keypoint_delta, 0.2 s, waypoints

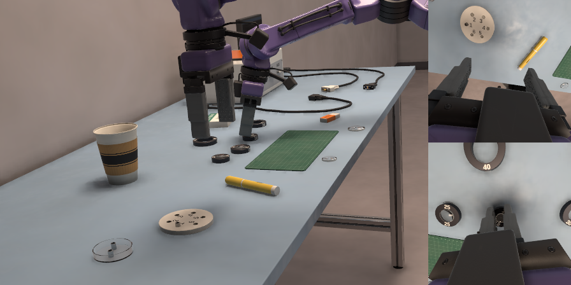R 40 355 1395, -24 97 2, 8 0 100, 17. L -23 224 953, 0 100 0, 41 0 91, 94. Camera 380, -3 26 96, 99 10 0

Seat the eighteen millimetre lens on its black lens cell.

R500501500499500485501500515 L500500500
